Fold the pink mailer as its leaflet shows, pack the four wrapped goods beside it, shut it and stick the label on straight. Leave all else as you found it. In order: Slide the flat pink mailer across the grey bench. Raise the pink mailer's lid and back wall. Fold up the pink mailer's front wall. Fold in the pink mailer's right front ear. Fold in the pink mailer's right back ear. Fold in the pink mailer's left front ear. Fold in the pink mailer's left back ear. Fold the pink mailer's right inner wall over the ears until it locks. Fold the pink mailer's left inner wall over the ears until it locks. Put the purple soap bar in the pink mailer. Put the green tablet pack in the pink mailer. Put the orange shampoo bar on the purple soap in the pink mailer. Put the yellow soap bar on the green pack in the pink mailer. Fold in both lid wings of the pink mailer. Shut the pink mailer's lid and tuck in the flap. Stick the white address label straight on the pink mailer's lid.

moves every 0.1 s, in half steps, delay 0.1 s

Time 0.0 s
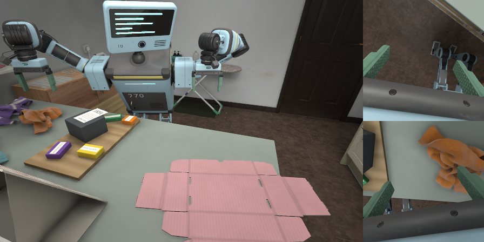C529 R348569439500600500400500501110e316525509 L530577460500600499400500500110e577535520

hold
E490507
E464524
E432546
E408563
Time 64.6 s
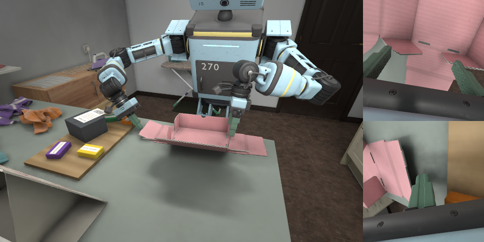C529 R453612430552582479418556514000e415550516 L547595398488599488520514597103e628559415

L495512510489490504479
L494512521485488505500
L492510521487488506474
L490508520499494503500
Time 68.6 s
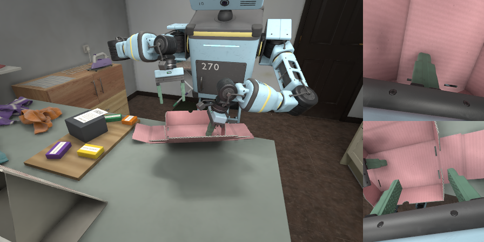C529 R492580425510596474401508491080e425535487 L529612416476597505492493599000e617574421

R540596481494504508500e531542465
R539596483494504506500e532544469
R533590485494504506500e531546473
R524580490496502506500e525542481
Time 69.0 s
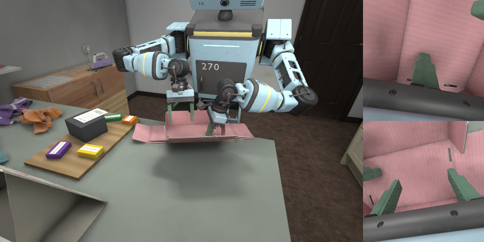C529 R501601422504595470400502494080e432544479 L529612416476597505492493599000e617574421

R514566491497500503500e518534492
R504556494e511528501
R501546496500502500500e507524502 L502528499
R505530490500510500500e514518491 L508528485501510497500
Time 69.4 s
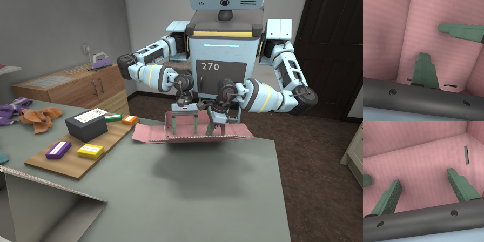C529 R504613421502595468400500494080e436552477 L529612416476597505492493599000e617574421

R512530479502520499500 L514528466501518497500
R521530468503528501500 L519528448503524497500
R525530462503532501500 L522530438503528497500
R527530462502532499500 L521530434501530497500
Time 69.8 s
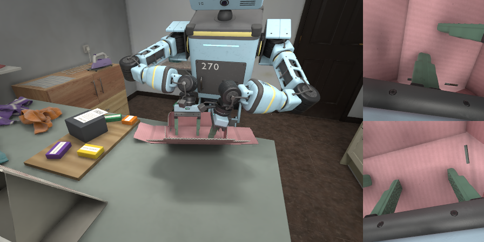C529 R507613416497594467401500510080e442554472 L532612408478597509509492599000e618570419

R527530462503534501500 L521530434499532498500
R528530463503532501500 L519530437499530498500
R525530467503528501500 L517530444501526497500
R514530479504518501500 L512530465501516497500
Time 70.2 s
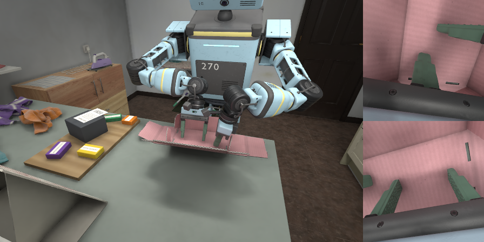C529 R513613409490594468405500531080e452557465 L535612396481597514530492595000e617567417

R505530490 L507530483
hold
hold
L503492495
L503456495
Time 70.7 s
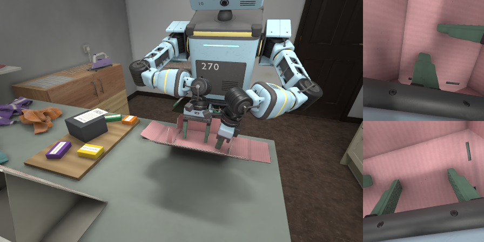C529 R513613409489594469406500533080e453557464 L536612395481597514532493594000e616566417

L501424496
L506416498497500499540
L520432504494496496540e517462488
L539450508489494491540
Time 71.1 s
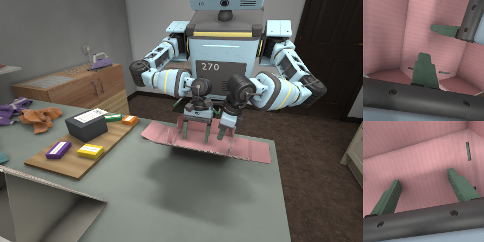C529 R514613408489594469406500534080e453557464 L537599395482597513532493595000e617561415

L556468516484492489540
L563480517482490485540
L543490509488492489540
L515498501497498497540
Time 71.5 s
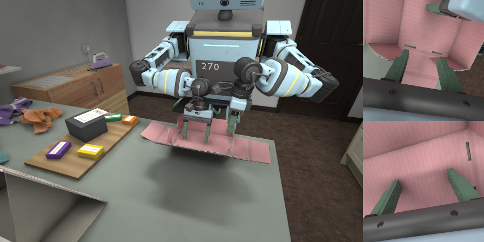C529 R514613408489594469406500534080e454557464 L547590398489599501526502597057e625556414

L499504498502500499534
L497504497
hold
L499506492496502501500
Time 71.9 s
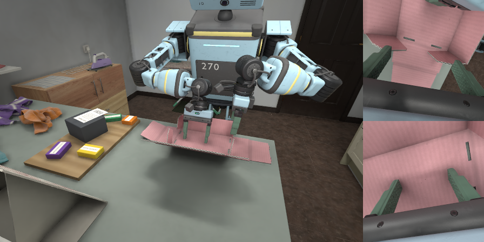C529 R514613408489594469406500534080e454557464 L549590399491600500524502597105e627555414

L503518482483504506500
L502528474477506506500
L496526470480504504500
L492522469
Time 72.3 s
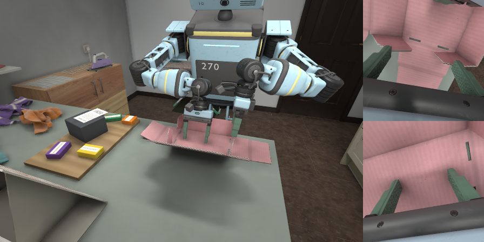C529 R514613408489594469406500534080e454557464 L550592396488599490527513595105e629557415

L496528480506500498500
L498528492511500496494
L499524503504496499500
L497520511496492501481
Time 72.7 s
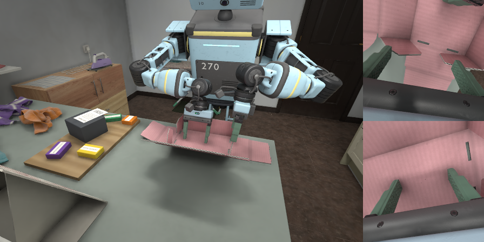C529 R514613408489594469406500534080e454557464 L548594391488599491526512596104e628557414

L497522518493490504500
L496524520491490505467
L494530521490490503500
L492530520490492503469
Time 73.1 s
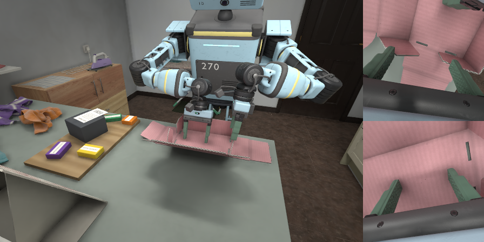C529 R514613408489594469406500533080e453557464 L548594394486598485520518596079e629559415

L493530517
L494528513504500499487
L493530517515506493500
L490528514522510491492
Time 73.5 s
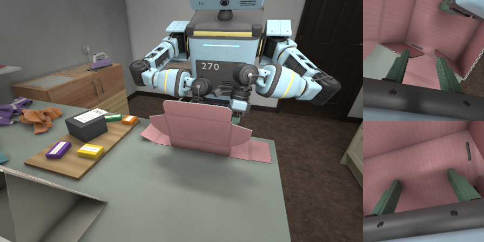C529 R514613408489594468406500533080e453557464 L547596398485597481517521596043e629560416

L492530513530516488500
L492530509526516489496
L497536505513510494500
L500536500
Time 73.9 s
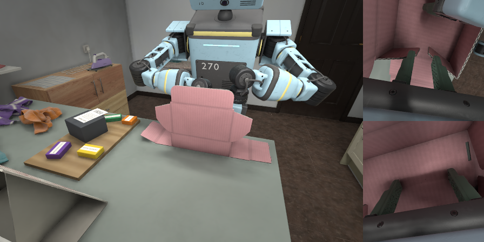C529 R514613408489594468406500533080e454557464 L545598401490599499527504596030e624560415

L503534497499500498500
hold
hold
R492488502503502497500
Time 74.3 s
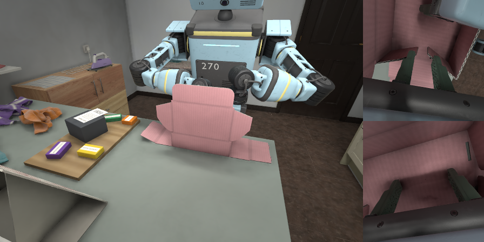C529 R514613408489594468406500533080e454557464 L544598401490600499529503596030e623560415

R485446505504498494460e474468504
R475412506502494487460e454452515
R465408516505490482460
R452430522505490477460
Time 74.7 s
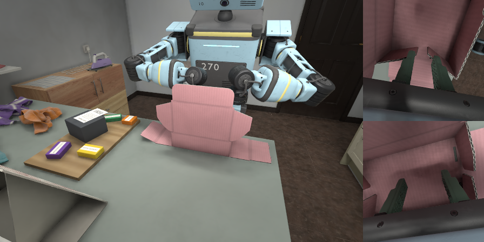C529 R510600410496595470405506530053e448551466 L544598401490600500529503596030e623560415

R440452522503490478460
R425480527503492478469
R415498530503494476500
R411508531503496476500
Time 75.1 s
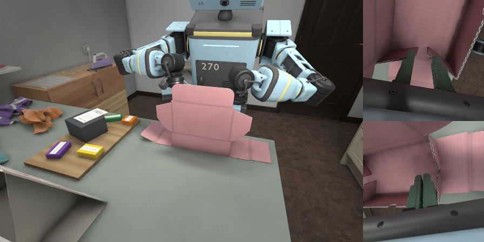C529 R496591416514595472405521524000e433548479 L544598401490600500529503596030e623560415

R409510530503496478500e440498600
R409514532503496478500e451494596
R413520529503496478500e462498590
R414534528502496480500
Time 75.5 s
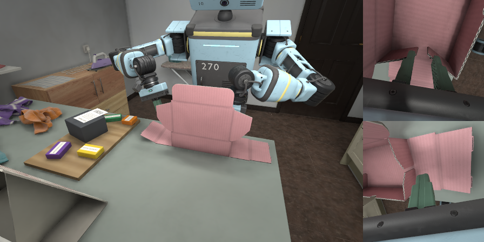C529 R477593424531592474409537522000e420548500 L544598401490600500529503596030e623560415

R418544527503498482500
R426554524503498484500
R437558519503498484500
R465560509500498487500
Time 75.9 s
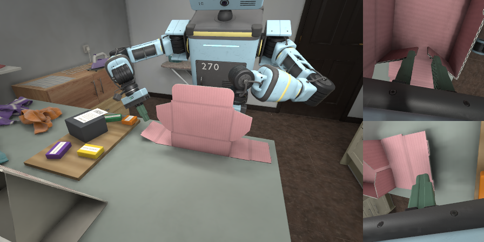C529 R460603430543587476415548521000e415550516 L544598401490600500529503596030e623560415

R492556501499498492500
R505536496
L503534497
R499504496
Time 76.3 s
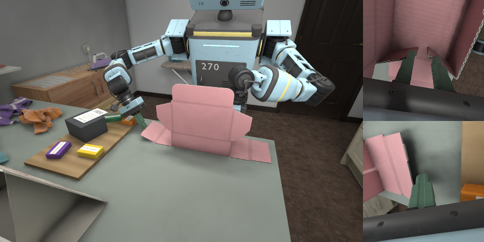C529 R458612431548585477417552519000e416553518 L544598401490600500529503596030e623560415

hold
R503504495499500498500
R516504493499500496500
R528504489500500494500
R532498488500500494500
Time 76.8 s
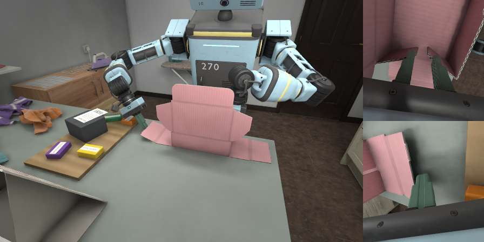C529 R460612431549584476418554519000e416554518 L544598401490600500529503596030e623560415

R530486488
R534472487499500496500e500490487
R541460484498500492500
R549452482496498487500
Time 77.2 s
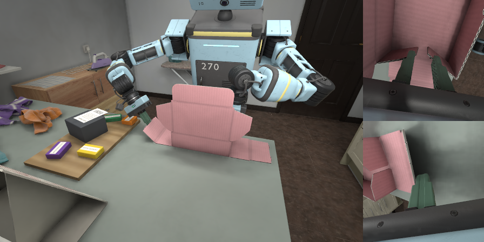C529 R466607429552582475420557519000e417554516 L544598401490600500529503596030e623560415

R555450480495496485500
R558456477493498484500
R555468474489498485518
R538500467487498487500
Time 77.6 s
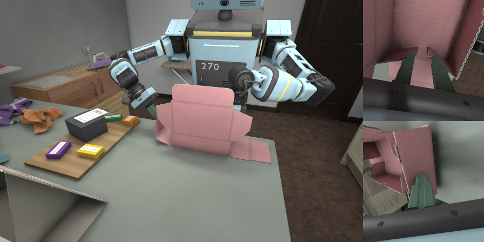C529 R479596424562573471427567513000e418554512 L544598401490600500529503596030e623560415

R523524461487498492540
R524522465483500499537
R531504473479500507525
R535490478478502516500
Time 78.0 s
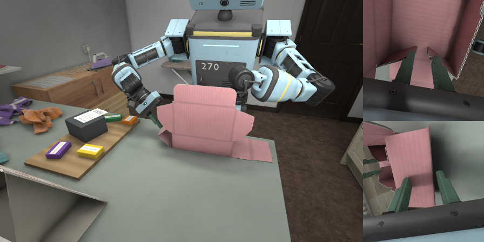C529 R485599418564568463428569504054e420558508 L544598401490600500529503596030e623560415

R533486479478506522500
R524488484482506521500
R517496488487506517500
R513500489490506516500
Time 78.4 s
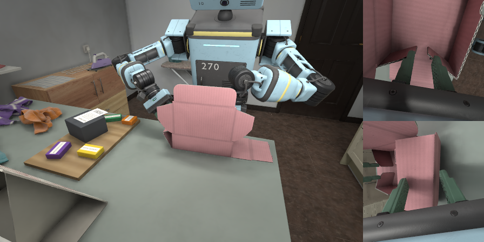C529 R490596415553570452420560498054e420557507 L544598401490600500529503596030e623560415

R511500490490506516500e503494484
R506502492495504510500
R503504495
hold
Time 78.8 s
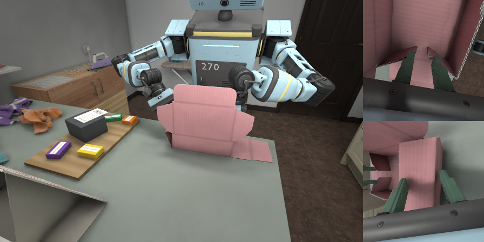C529 R493596414545571446415552498054e421557504 L544598401490600500529503596030e623560415

hold
R505504484496500508500
R509506470490500514500
R512508465489502516500
R511510469491504518500
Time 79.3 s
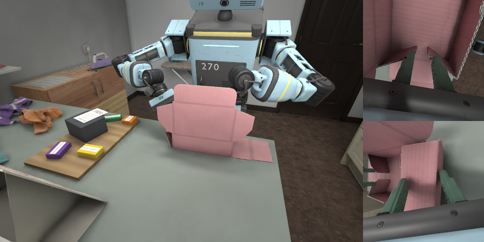C529 R494596411542571444412548496054e422557502 L544598401490600500529503596030e623560415

R510516480497510522500
R509522489502514525491
R509524495508518525500
R506524500513518525487
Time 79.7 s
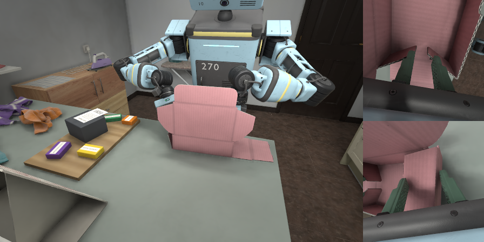C529 R496598408527575439406534500052e426560495 L544598401490600500529503596030e623560415

R507528502515518527500
R503528503517518526494
R499536504520516523500
R499540503523514520500
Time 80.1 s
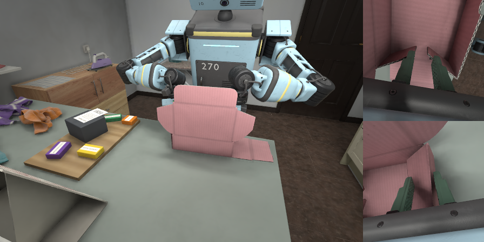C529 R496603408500583445402512517033e435561482 L544598401490600500529503596030e623560415

R498538501525510513500
R497536499525506506503
R494524500
R490508501507500502464
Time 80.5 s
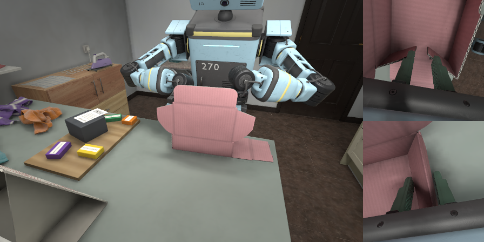C529 R496609409491590458403501524036e440562477 L544598401490600500529503596030e623560415

R485500501
R485494499
R495492497e494488500
hold
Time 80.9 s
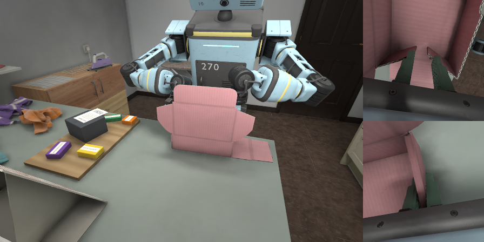C529 R494610409490592461403500525009e439562478 L544598401491600500529503596030e623560415

hold
hold
R501504496487500500509
R500510494476500504500
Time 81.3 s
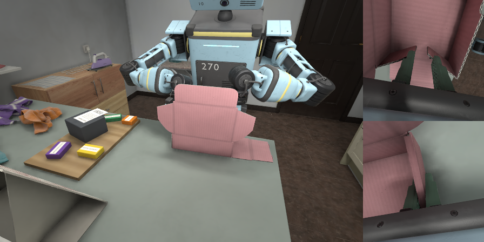C529 R494609409489591461403499524008e439560477 L544598401491600500529502596030e623560415

R500514494470502506509
R500516494471502507500
R499520496478502505500
R499522498487502504500
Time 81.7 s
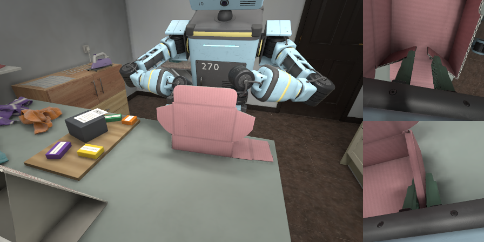C529 R494610409487582445403500524010e437564481 L544598401490600500529503596030e623560415

R499524498489502504500
R499526498491502505500
R490526501496508514500
R480526504499518523519
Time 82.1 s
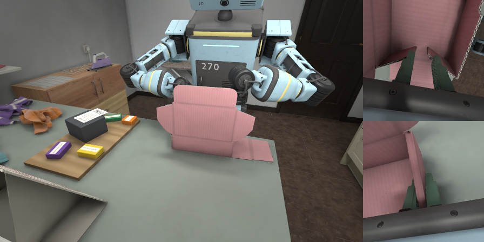C529 R494610408486580441403501525009e437564482 L544598401490600500529503596030e623560415

R473526507502526531500
R468526506502528533531e536508469
R478524503500520525500
R487524500498510513500
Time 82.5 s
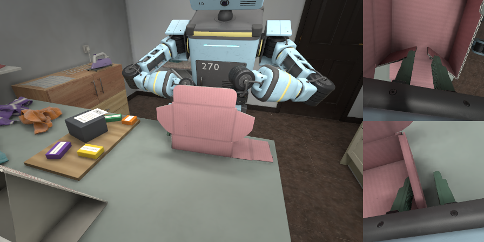C529 R490610410468578447407486535043e441565478 L544598401490600500529503596030e623560415

R503520497497498497500
R513514494499488484500
R519506494499482477500
R518498492499482477500
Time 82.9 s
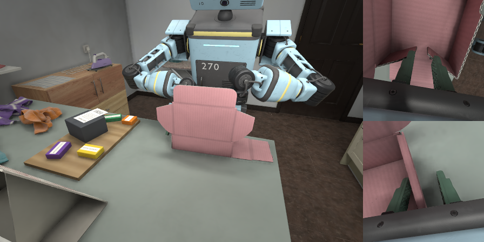C529 R491610410472580447406489533045e441564478 L544598401490600500529503596030e623560415

R513496494498488486500
hold
hold
hold
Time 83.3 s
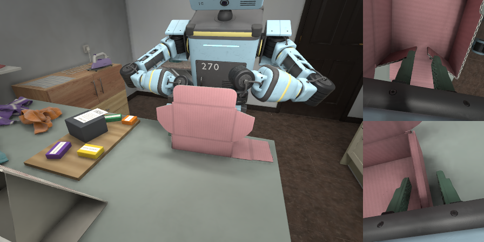C529 R494609409486582445403500525045e437564481 L544598401490600500529503596030e623560415

R500508494513500496491
R499512492525498494500
R499508492522498495500
R499504496510500497464
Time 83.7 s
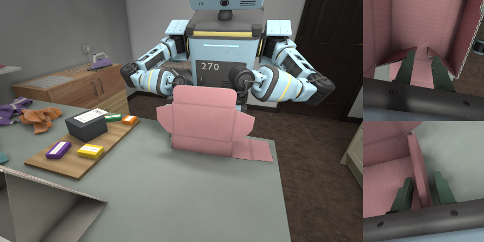C529 R494610409488587452403500524036e438563480 L544598401490600500529503596030e623560415

R496502499
R496502499502500499500
hold
R499500498
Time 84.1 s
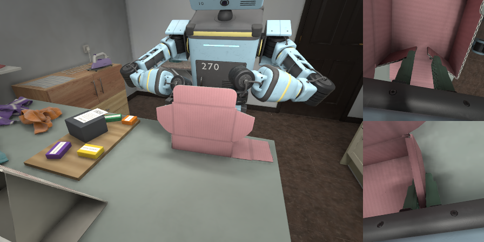C529 R494610409489589456403500524008e439563479 L544598401490600500529503596030e623560415

hold
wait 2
R498506494489500504509
R498510492477500506500e492508513
R498514492471500507509
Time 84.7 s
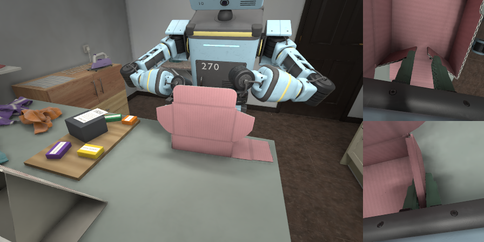C529 R494610408488587451403500524009e438563480 L544598400490600500529503596030e623560415

R496516495479500507500
R493520498488504508500
R489524499489506512500
R489524499491508511500
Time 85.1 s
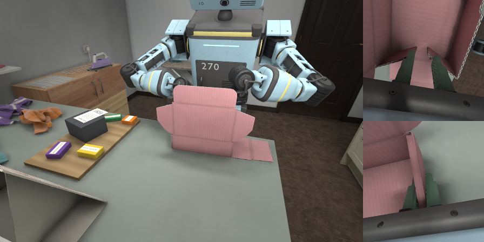C529 R494610408486581443403500524009e437564482 L544598401490600500529503596030e623560415

hold
hold
R491532499494504506500
R493538498
R493540498
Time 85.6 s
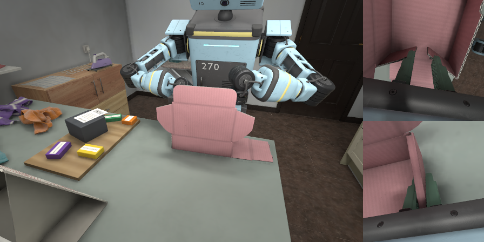C529 R493610408485580442403499525009e437565482 L544598401490599500529503596030e623560415

hold
hold
R493546498
R493552498
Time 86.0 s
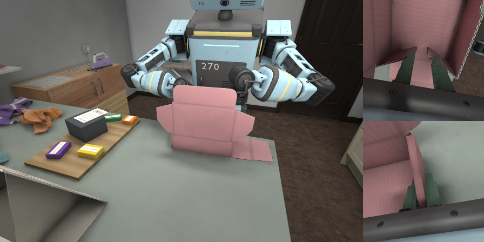C529 R493610408485580442403499525009e437565482 L544598401490599500529503596030e623560415

hold
hold
R495524497495500504500 L502524499
R497498499494498500500 L500514500501500497506
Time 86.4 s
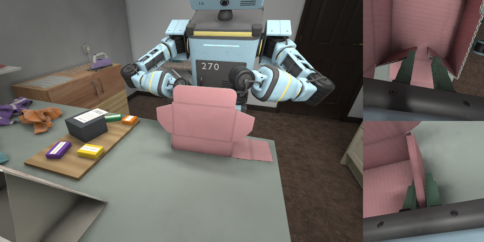C529 R493610408485580441403499525010e438565482 L544598401490599499529504596030e623560415

R499492496 L500508500499500498500
R499490496 L501502502
hold
L503508503
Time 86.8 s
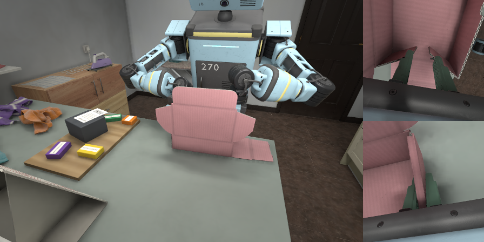C529 R494609408485579440403500523009e437565482 L544597400490600499529504596035e623560414

hold
hold
hold
hold
R497512497e498498501
